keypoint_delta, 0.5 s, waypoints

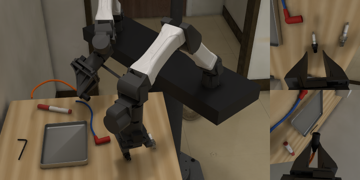R -201 775 1065, -64 49 -60, -16 -84 -52, 18. L -42 839 889, -5 100 0, 94 4 34, 44. Camera 901, -1 58 81, 100 2 0

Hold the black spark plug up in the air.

R500500500498492494502508505 L496549503510499500502502496
